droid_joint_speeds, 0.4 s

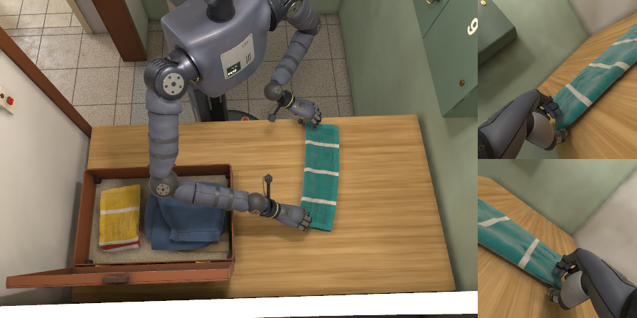R joints 34 37 -64 85 32 -19 19, 574 -101 33, 27 21 -94, 74 58 34, 29, tips 15 25 124, 21 69 126, 4 69 126, -12 69 121, -27 71 109. L joints -4 37 -65 122 -45 -96 99, 319 194 32, 29 18 -94, -81 -48 -34, 29, tips 15 -25 124, 21 -69 125, 4 -69 125, -12 -69 122, -27 -71 109. Torso joints 798. Base. Camera 662 -431 1402, -28 21 -94, 65 76 -2

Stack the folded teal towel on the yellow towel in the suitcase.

[0.11, 0.05, -0.03, 0.13, 0.09, -0.21, 0.02, 0.70, 0.000, 0.000, 0.000, 0.000, 0.000, 0.000, 0.000, -0.002, 0.000, 0.000, 0.000, 0.000, 0.000, 0.000, 0.000, 0.05, 0.06, 0.04, 0.20, 0.20, -0.08, -0.12, 0.71, 0.000, 0.000, 0.000, 0.000, 0.000, 0.000, 0.000, 0.000, 0.000, 0.000, 0.000, 0.000, 0.000, 0.000, 0.000, 0.000, 0.000, 0.000, 0.000]
